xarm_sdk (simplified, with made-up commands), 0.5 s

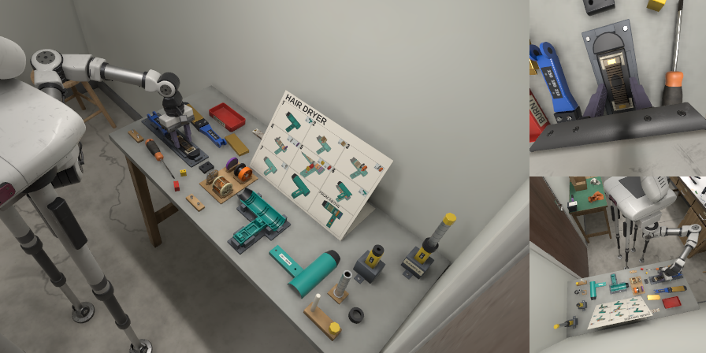R 642 -99 36, -6 -20 -98, -95 30 0, 41. Base. Camera -140 -793 1021, 60 27 -75, 48 -87 7
arm.set_servo_cartesian([641.9, -99.0, 36.3, -180.0, -11.8, -107.3])
arm.set_gripper_position(321)
base.move(0.0, 0.0, 0.0)

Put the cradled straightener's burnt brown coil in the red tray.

arm.set_servo_cartesian([641.8, -98.9, 36.3, -179.9, -11.8, -107.3])
arm.set_gripper_position(174)
base.move(0.0, -0.1, 0.0)
